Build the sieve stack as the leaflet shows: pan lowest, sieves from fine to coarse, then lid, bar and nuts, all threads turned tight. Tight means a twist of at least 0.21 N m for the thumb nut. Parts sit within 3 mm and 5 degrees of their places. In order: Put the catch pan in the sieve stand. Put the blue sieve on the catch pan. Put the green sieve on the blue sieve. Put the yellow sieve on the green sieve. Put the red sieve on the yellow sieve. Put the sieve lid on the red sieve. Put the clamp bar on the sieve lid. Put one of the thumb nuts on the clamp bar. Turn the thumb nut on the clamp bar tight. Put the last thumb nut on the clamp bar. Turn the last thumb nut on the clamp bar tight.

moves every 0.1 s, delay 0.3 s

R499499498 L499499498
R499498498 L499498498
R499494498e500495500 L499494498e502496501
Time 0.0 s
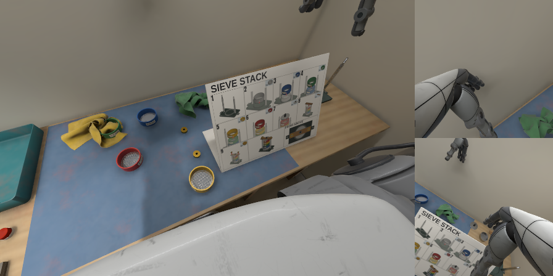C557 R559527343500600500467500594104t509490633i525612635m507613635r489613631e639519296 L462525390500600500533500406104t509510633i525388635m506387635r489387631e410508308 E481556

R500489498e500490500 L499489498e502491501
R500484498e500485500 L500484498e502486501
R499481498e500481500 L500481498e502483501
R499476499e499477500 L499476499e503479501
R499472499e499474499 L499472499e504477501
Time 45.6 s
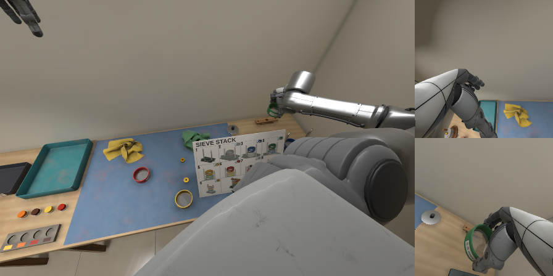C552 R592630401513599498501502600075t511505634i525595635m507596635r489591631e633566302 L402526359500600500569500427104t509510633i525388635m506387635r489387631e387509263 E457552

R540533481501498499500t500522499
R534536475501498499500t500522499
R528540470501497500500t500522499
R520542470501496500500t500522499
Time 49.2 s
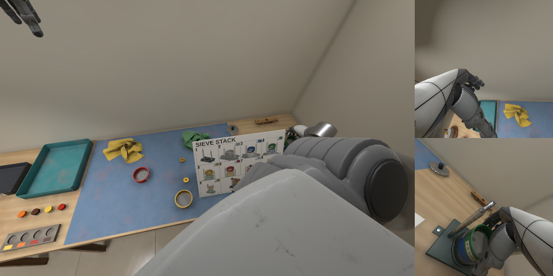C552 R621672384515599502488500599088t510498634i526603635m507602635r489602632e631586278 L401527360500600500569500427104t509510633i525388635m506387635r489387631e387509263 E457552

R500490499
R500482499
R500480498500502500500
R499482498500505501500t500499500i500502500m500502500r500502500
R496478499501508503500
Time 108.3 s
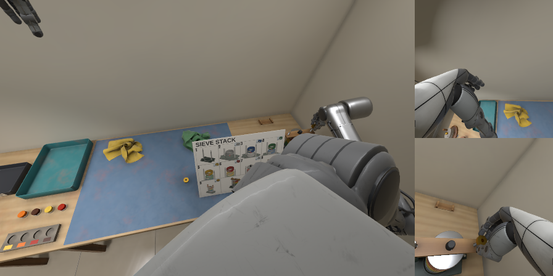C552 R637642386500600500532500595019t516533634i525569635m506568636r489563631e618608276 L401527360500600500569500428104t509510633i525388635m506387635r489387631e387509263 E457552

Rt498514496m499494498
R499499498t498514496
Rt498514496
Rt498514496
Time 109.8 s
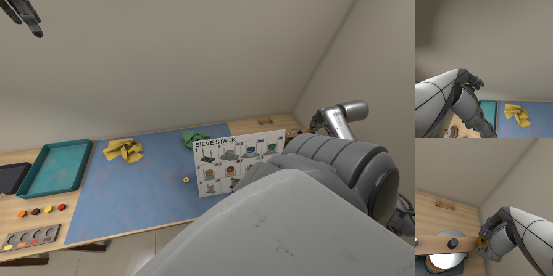C552 R637646386500600500532500595020t516532634i525569635m506569635r489563631e616610276 L401527360500600500569500427104t509510633i525388635m506387635r489387631e387509263 E457552

R499498498500527500500t497509498
R499499499500535500500t497510497
R500499499500540500500t497509497i499494498m500495498
R500499499500543500500t497508498
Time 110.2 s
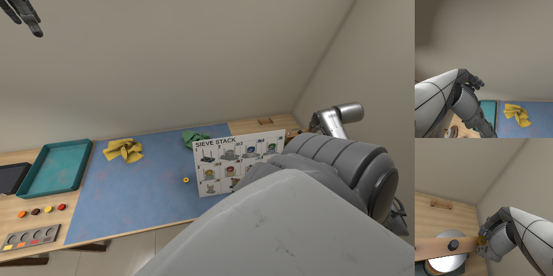C552 R637647386500600501548499588021t516532634i525569635m507569636r489563631e611616279 L401527360500600500569500428104t509510633i525388635m506387635r489387631e387509263 E457552

R500499499499545500500t497508498
R500499499499542500500t499504499i500498499m500498499
R499499498499537499500t500501500i500501500m500500501e480504539
R499499498499524499500t500500499m500501501r500501500
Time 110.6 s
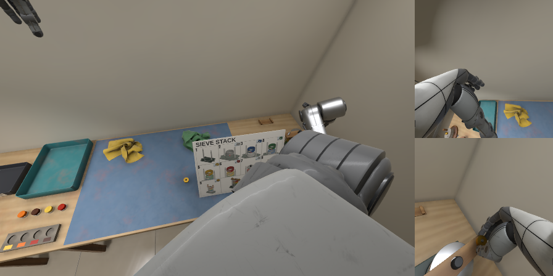C552 R637647386499600501587500549021t515532634i525569635m507569635r489563631e599625292 L401527360500600500569500428104t509510633i525388635m506387635r489387631e387509263 E457552

R500500498499506499500t500499500i500501501m500501500
R501501498499485500500i500501500m500501499r500502500
R500500498500468500500t500499500m500502499r500502500
R500499498500457500500t500497500i500503500m500504500r500504500
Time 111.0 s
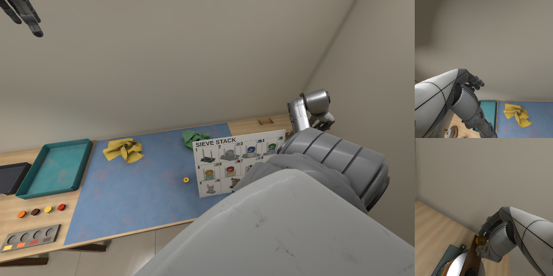C552 R637647386500600501600500509023t515531634i525571635m507570636r489563631e593626301 L402527359500600500569500427104t509510633i525388635m506387635r489387631e387509263 E457552

R500498498500453500500m500503500e531484458
R500498498501453500500m500502500r500503500
R500498499501453501500r500505500
R500499499501453501500t501505500i500495500m500496500r500499500
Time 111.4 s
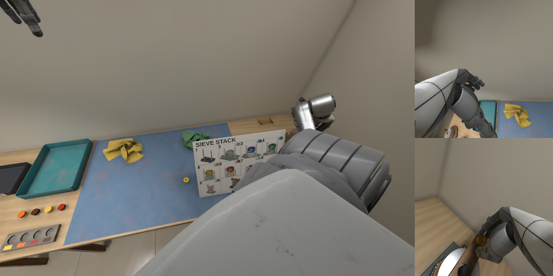C552 R637648386500600499586500551028t515528634i525573636m507573636r489567631e603623288 L402526359500600500569500428104t509510633i525388635m506387635r489387631e387509263 E457552

R500498499501453501500i500494500m500495500r500498500
R501497498502456501500t501505500i500494500m500495500
R501497498502461501500t500504499i499497499m500499499r500497500
R500497498502481501500t501510497i499495498m500498498r500497500
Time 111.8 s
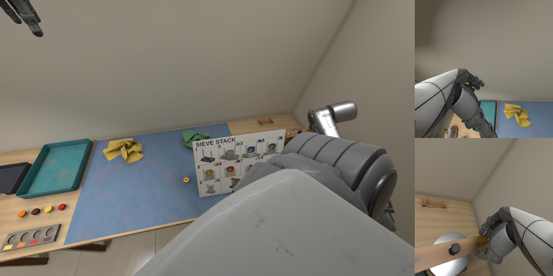C552 R637648387501600499536501593025t515530634i525571636m507572636r489569631e616610276 L401526360500600500569500428104t509510633i525388635m506387635r489387631e387509263 E457552

R500497499501510501500t501515496i499492497m500496498
R500498499500534501500t501515495i499491497
R499498499500548500500t501515496
R500498499501555500500t501515495i498490497m500495498r500499500e459546524
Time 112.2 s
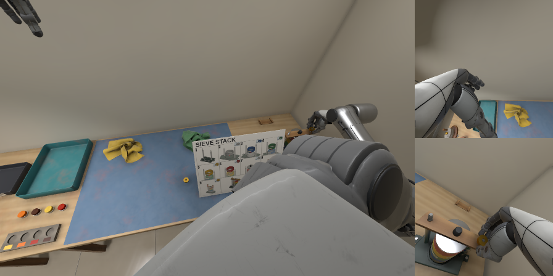C552 R637648386501600500498500600021t516532634i525570636m507571635r489566631e622602274 L401526360500600500569500427104t509510633i525388635m506387635r489387631e387509263 E457552

R500498499501557500500t501515496
R500498499500557499500t501515496
R500498499499557499500t501515496m499495499
R500497499499554499500t500508498i499495499m500498500
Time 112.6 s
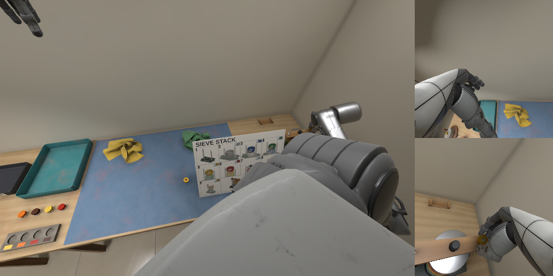C552 R637648386499600501561500579020t516533634i525569635m507570635r489565631e607619282 L401527360500600500569500428104t509510633i525388635m506387635r489387631e387509263 E457552

R500497498499547499500t500501500i500501500m501500500e473505552
Rt500500499m501501500r500501500
R501498498499494499500t500500499i500501500r500502500
R501498498499467499500t500500499m500501500
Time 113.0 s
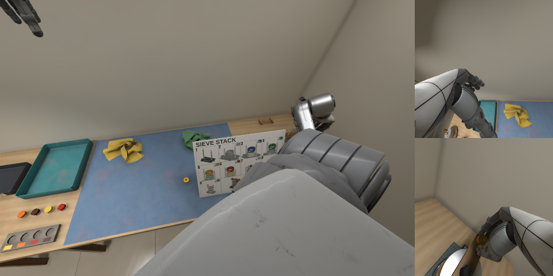C552 R637648386499600502599501515021t516533634i525570636m507570635r489564631e593626301 L402527359500600500569500427104t509510633i525388635m506387635r489387631e387509263 E457552

R501498497500451500500t500499500i500501500m500502500r500502500e531489454
R501498497500445500500t500499500i500502500m500503500r500503500
R500499498500443500500t500499500m500501499r500502500
R500499499501443501500t500502501i500495500m499496500
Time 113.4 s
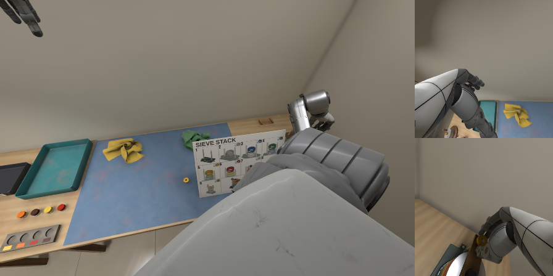C552 R637648386500600500596500529025t515530634i525571636m507572635r489566631e599624292 L402526359500600500569500427104t509510633i525388635m506387635r489387631e387509262 E457552

R500498499501443501500t500503501
R500497499502446501500t501504501i500499500m499496501
R500497498502452502500t500504499i499497499m500501500r500497500
R500497498502475502500t501510497i499494498m500499499
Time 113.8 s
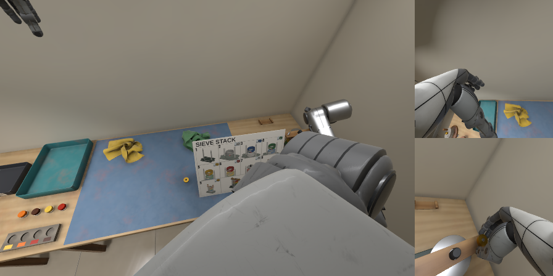C552 R637648387501600499546501589024t515531634i525571636m507571635r489568631e615611277 L401526360500600500569500428104t509510633i525388635m506387635r489387631e387509263 E457552

R500497499501507501500t501511496i499492497m500498498
R499498499501533501500t500508498i499493498
R499498499501548500500t500510497i499493498m500497499
R500498499501555500500t501514496i498490498m500496499
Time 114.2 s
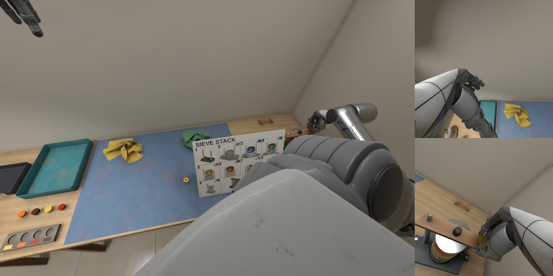C552 R637648386500600500499500600021t516533634i525570636m506571635r489566631e622601275 L401526360500600500569500427104t509510633i525388635m506387635r489387631e387509263 E457552

R500498499500557499500t501515496i498490497
R500498499499557499500t501515496i498489497m500495499r500499500
R500498499499557499500t500514496m500496499
R500498499499554499500t500507498i499495499m500498499
